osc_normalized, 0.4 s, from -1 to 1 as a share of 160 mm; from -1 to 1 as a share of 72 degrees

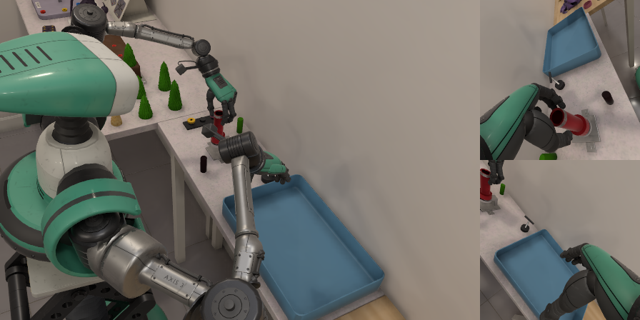R 417 -117 265, 0 0 -100, 92 40 0, 96, tips 15 -12 123, 21 106 124, 4 106 125, -13 107 122, -28 104 102. L 493 314 151, -1 1 -100, -41 91 2, 40, tips 15 -19 124, 24 -74 126, 6 -74 125, -10 -40 65, -21 -39 59. Base. Camera 8 -799 1057, 34 66 -67, 91 -40 7

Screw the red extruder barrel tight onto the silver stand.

[0.000, 0.000, 0.000, 0.000, 0.000, 0.000, -1.00, 0.000, 0.000, 0.000, 0.000, 0.000, 0.000, 0.000, 0.000, 0.000, 0.000, 0.000, 0.000, 0.000, 0.000, 0.000, -0.002, -0.003, 0.000, -0.002, -0.003, 0.464, 0.15, 0.000, 0.000, 0.000, 0.000, 0.000, 0.000, 0.000, 0.000, 0.000, 0.000, 0.000, 0.000, 0.000, 0.000, 0.000, 0.000, 0.000, 0.000]
